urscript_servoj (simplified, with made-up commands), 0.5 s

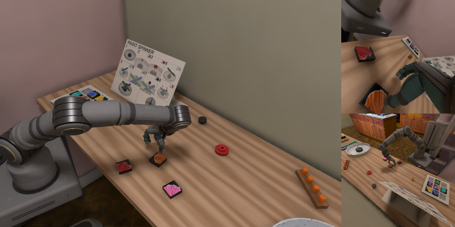R joints 54 50 46 76 -1 85 -119, 460 -110 898, 0 1 -100, -26 96 1, 56, tips 12 5 104, 18 74 105, 3 74 105. Torso joints 498. Base. Camera 139 -712 1556, 44 67 -60, 85 -53 2
servoj([0.9501, 0.8670, 0.8036, 1.3285, -0.0224, 1.4911, -2.0836])
rq_move(77)
set_thumb([0.012, 0.005, 0.104])
set_index([0.018, 0.074, 0.105])
set_middle([0.003, 0.074, 0.105])
set_torso([0.498])
set_base([0.000, 0.000, 0.0000])

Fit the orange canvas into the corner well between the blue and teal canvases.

servoj([0.9315, 0.9408, 0.7712, 1.2056, -0.0877, 1.5907, -2.1753])
rq_move(74)
set_thumb([0.013, 0.005, 0.104])
